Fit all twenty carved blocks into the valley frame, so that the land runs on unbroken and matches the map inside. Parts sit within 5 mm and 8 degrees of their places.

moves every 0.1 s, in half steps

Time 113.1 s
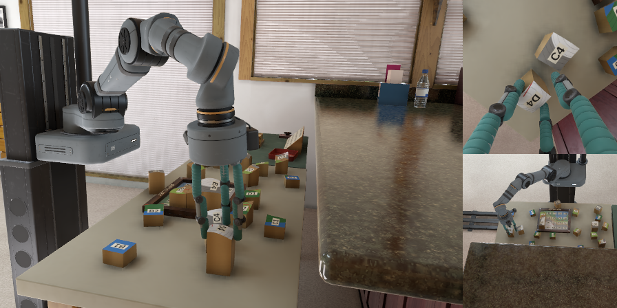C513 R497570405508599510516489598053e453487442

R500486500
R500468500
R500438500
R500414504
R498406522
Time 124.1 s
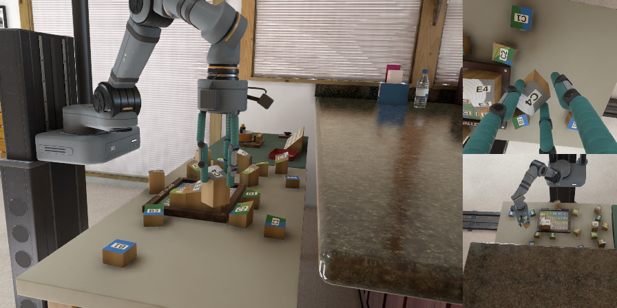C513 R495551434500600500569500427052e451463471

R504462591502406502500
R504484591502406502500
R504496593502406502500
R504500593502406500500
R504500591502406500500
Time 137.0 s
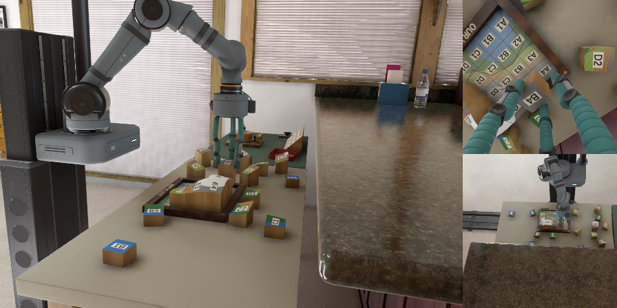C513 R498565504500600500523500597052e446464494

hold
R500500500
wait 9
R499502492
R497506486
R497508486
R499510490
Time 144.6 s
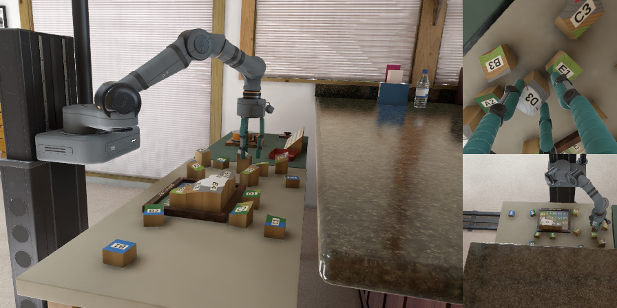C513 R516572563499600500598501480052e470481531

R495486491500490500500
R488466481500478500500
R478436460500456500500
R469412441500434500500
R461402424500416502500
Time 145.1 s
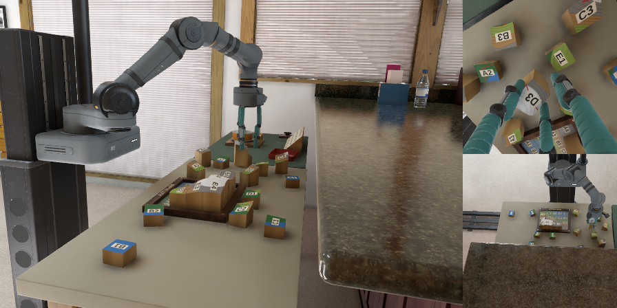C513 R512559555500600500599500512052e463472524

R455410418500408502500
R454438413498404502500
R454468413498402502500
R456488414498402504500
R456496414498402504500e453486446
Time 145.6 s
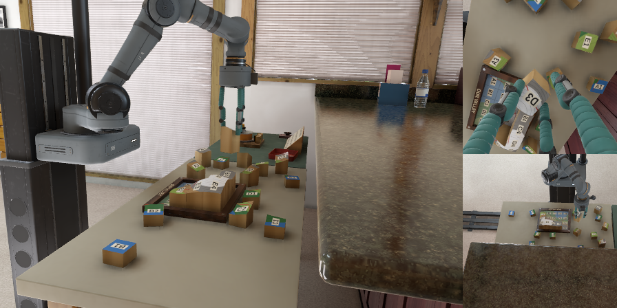C513 R500545532500600500553500585052e448460507

R453498415498404502500
R451500415500404502500
R453500415500402502500
R455500416500402502500
R456498414498404502500
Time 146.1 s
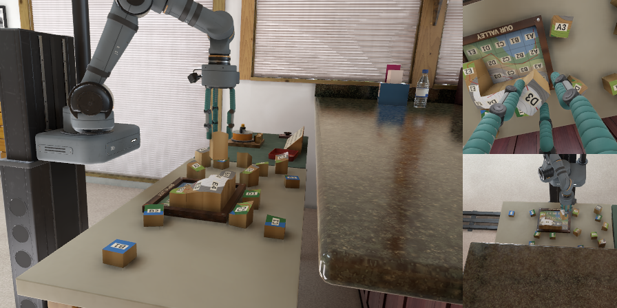C513 R488545509500600501465499594052e433456494

R455498416498404500500
R455500418498404502500
R457502422498408502500
R466512435500424502500
R474526451500444500500
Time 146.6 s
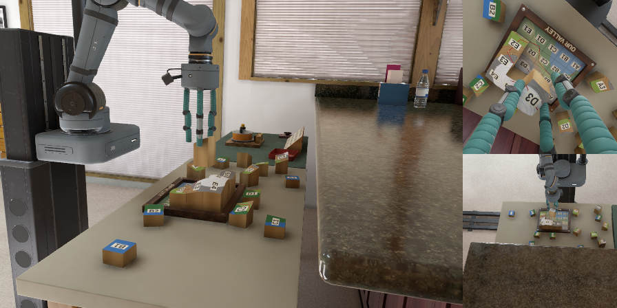C513 R476547486499600501405499532052e421454484

R486554473498466500500
R495576490498486500500
R498568498
R500544500500500500500
R498518500
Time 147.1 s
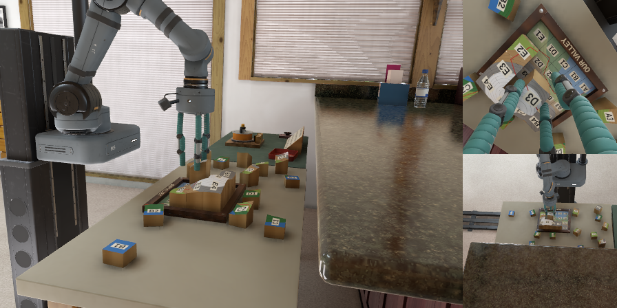C513 R475562484499600500403499522052e426456483

R500504500
hold
hold
hold
hold
hold
R500500500
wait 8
R506504499500498500500
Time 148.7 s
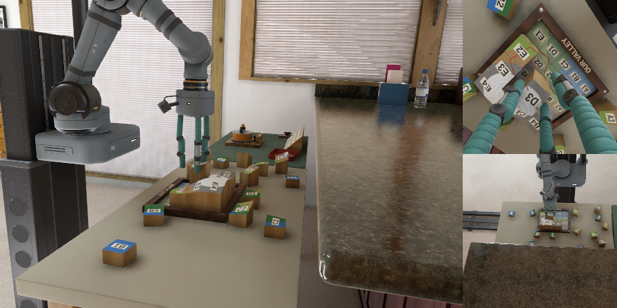C513 R475562484499600500403499522052e426456483

R514508497
R514508497
R510508497
R506514499e506510499
R504520498e508510499
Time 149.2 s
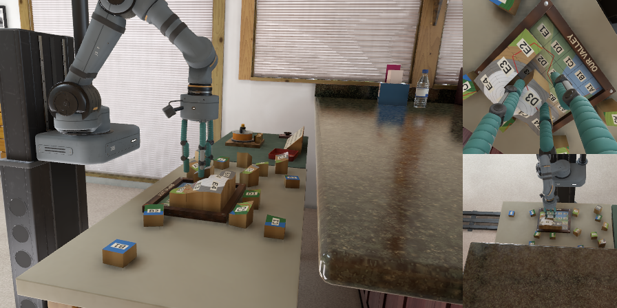C513 R478566483499600500402499522052e430458483

R502522498e508508499
R504522500e510508499
R502518500
R502510500
hold
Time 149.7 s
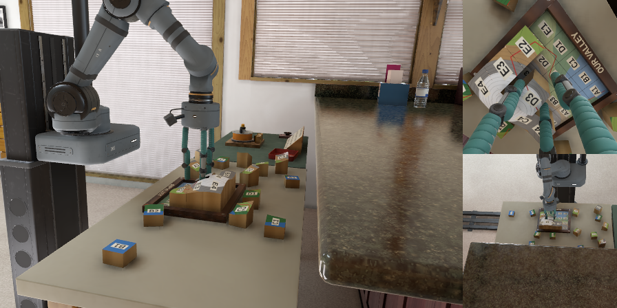C513 R479570483499600500402499522052e432460483

hold
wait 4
R500502500500500500510
R500502500500500500508
R500500500
hold
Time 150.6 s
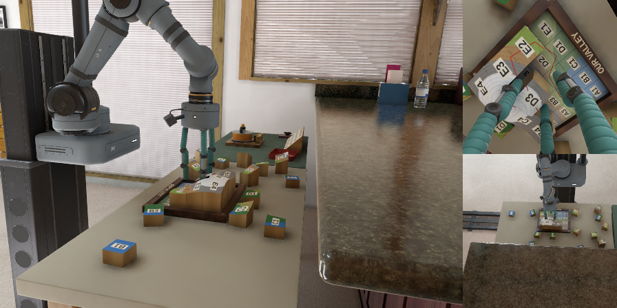C513 R478570483499600500402499522060e432460483

R500498500
R500486500
R500474500
R500460500
R502454504498500500500
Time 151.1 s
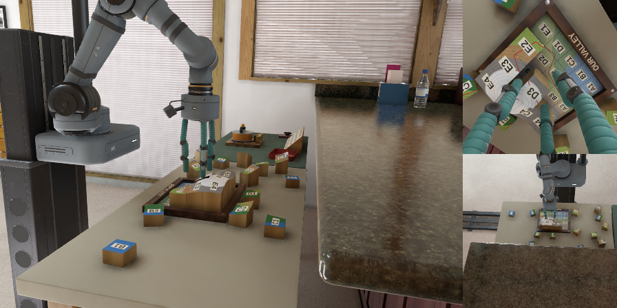C513 R479563483500600500402499522060e430458483

R503468516494500501500
R505488529488500503500
R512498547479500506500
R512500563471500507500
R512502565471500505500
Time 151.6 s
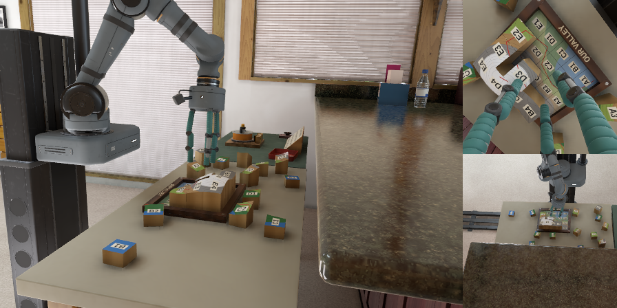C513 R481560495496598483402500522060e434458492

R509506555475500506500
R505522533486500505500
R503544516494500501500
R499564506
R498574502500500500500
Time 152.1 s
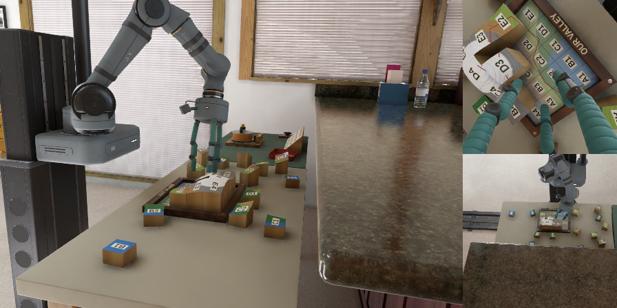C513 R481571501493596473402499522060e444462503

R500560500
R500538498e512522501
R499522494
R497516488
R497510486
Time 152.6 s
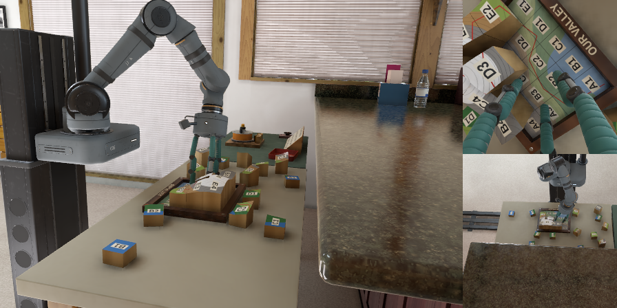C513 R481580499493596473402499522060e448467504

R496504482
R492500477
R492498475
R496498480
R499500488
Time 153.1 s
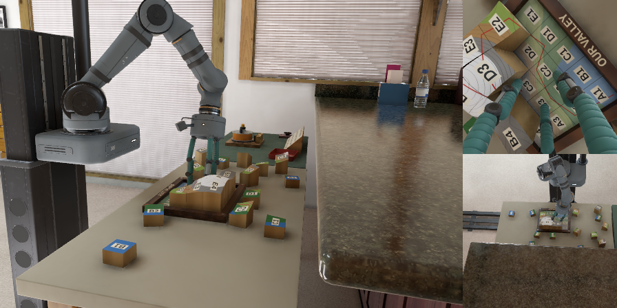C513 R480580494493596473402499522060e446467500

hold
hold
R500498502
R501494506
R501484506
R500470502
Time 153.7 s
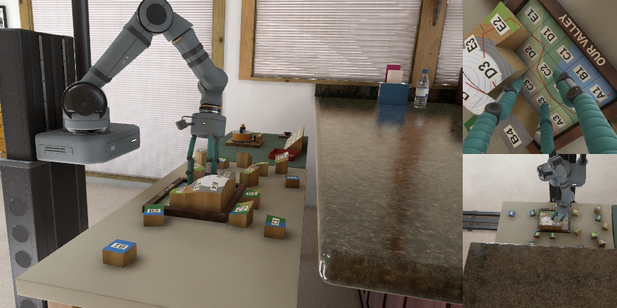C513 R480579495493596473402499522060e446466500

R500444500
R502426500500498500500
R511432511504490502500
R526452524508482505506
R550478547513464507500
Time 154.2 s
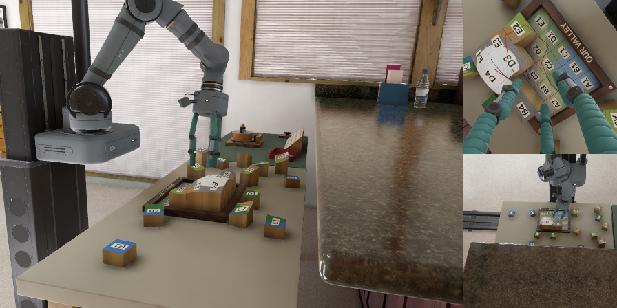C513 R483563497494597476401498515060e440460498

R572498569517448508500
R587512584522436506500
R594520591524430504500
R587524582522432502500
R576524571520442498500e554538521
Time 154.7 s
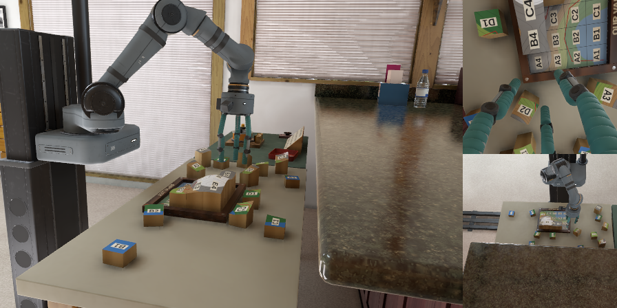C513 R504566518497600492410494458066e456466506

R552518549514460495500
R530510527508478497500
R513502511504490496500
hold
R500500500
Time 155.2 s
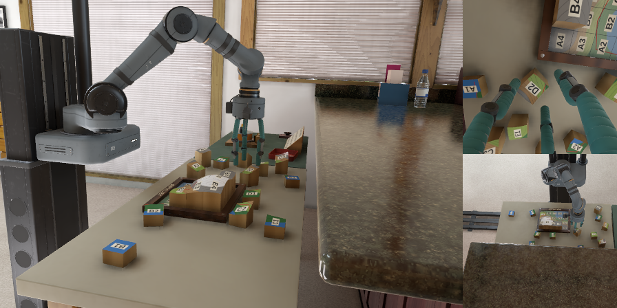C513 R512568526499600500420499440066e462470508

hold
R500504500
R500514500
R500526500
R500536500502502502500
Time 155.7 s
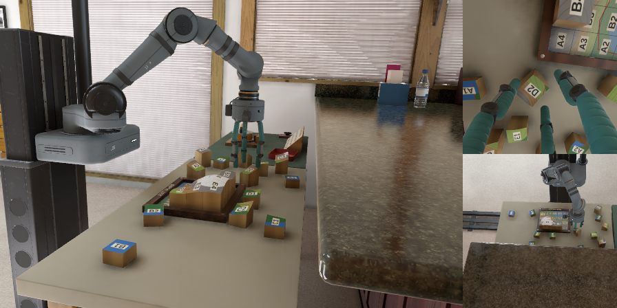C513 R512571526500600500420499440066e462471508

R500538500
R500530500500500500500
R500518500500500498460
R500508500500500498460
R500504500500500500460
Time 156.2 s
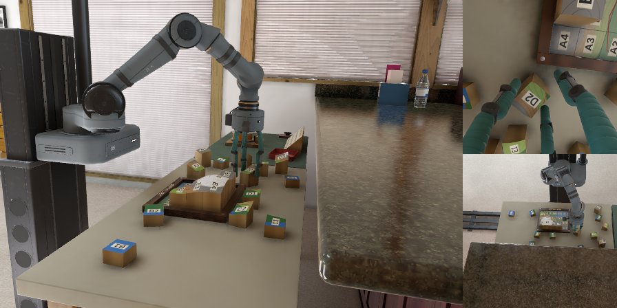C513 R512578526499600500420500441062e464474509

R500502502500500500460
R500500502500500500460
R500500500500500500460
R500500500500500500460
R500500500500500500460
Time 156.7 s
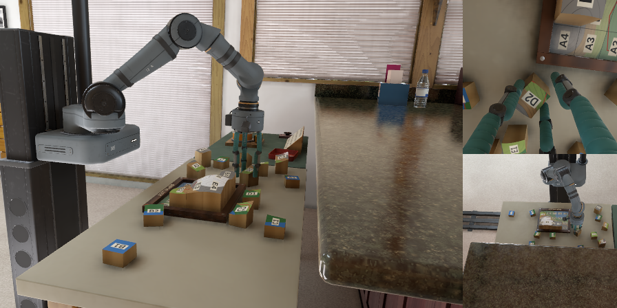C513 R512578526499600500420499441052e464474509

hold
hold
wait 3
R500498500
R498486498
R493466493500504500500
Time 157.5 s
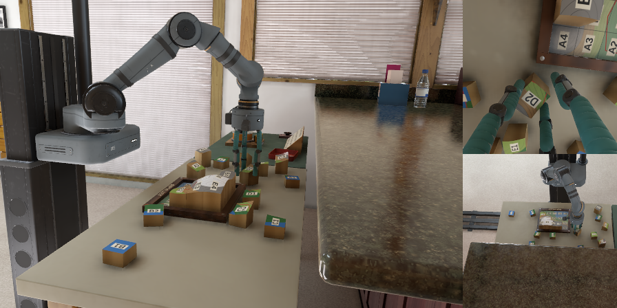C513 R512576526499600500419500441052e464474509

R472436477500514500500
R449412459500526500500
R421398437500540500500
R403400421500550502500
R391422412500554504500
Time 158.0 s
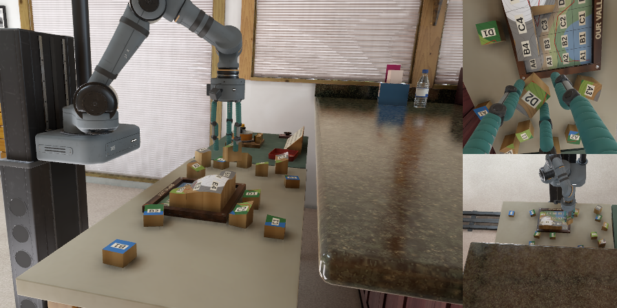C513 R494552511501600501405501470052e443459498

R390450410500556504500
R389478412500558504500
R393496416500556504500
R412518430500544504500
R434540448500534502500
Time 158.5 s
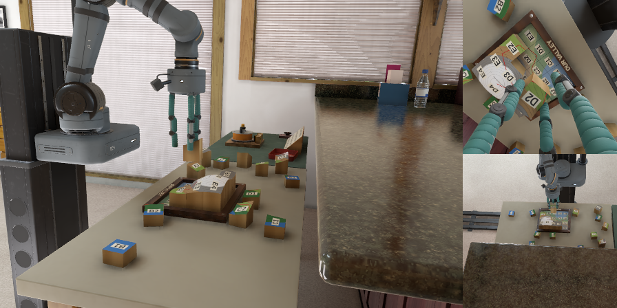C513 R467550489500600501401500516052e415452485

R465568469500520502500
R485586487500508502500
R496572496e534516497
R498544500
R498518500
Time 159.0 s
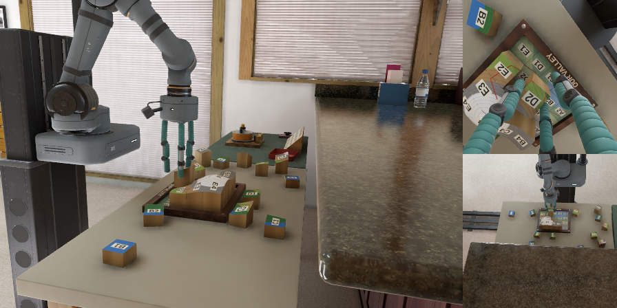C513 R464567486499600500403499523052e420455484

R500506500
hold
hold
hold
hold
hold
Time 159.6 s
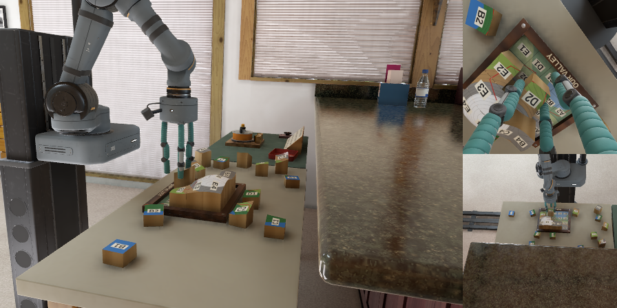C513 R464567486499600501403499523052e420455484

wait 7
R506506499
R512512497
R514514497
R510514499
R506516499
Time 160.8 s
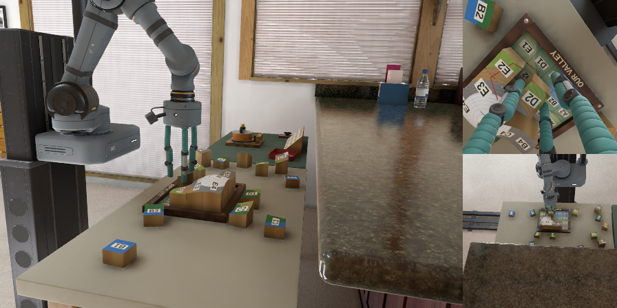C513 R466570486499600501403499523052e424456484

R504522498
R502524500
R502522500
R502514500
R500510500
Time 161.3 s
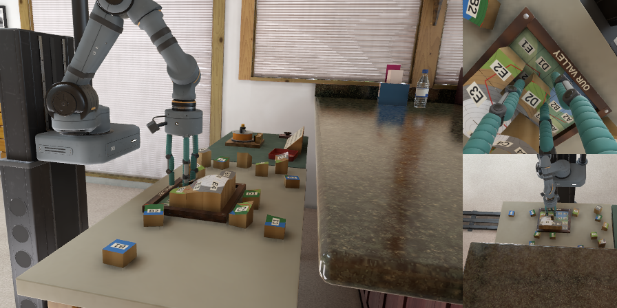C513 R467576486499600501403499523052e428458484

hold
hold
hold
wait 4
R502500500500500498510
R502500500500500498508
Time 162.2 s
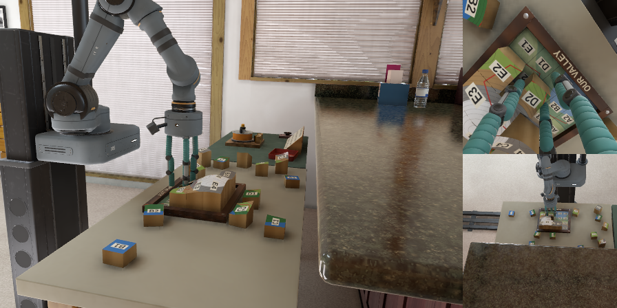C513 R467576486500600500403500523054e428458484

R500500500500500500500
hold
R500500500494500501500
R498496504482500504500
R495494508469500507500
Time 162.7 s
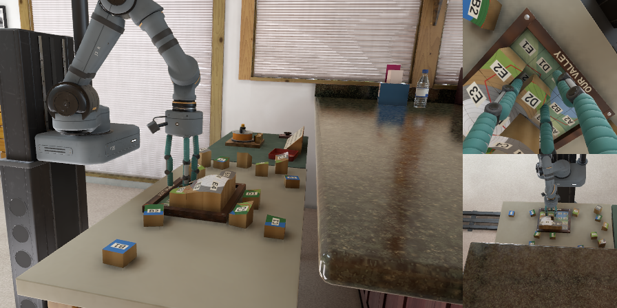C513 R467576486498600495403500523060e429458486

R497492508461500511500
R499492506457500510500
R501494506459500510500
R501496506465500509500
R499496506471500505500
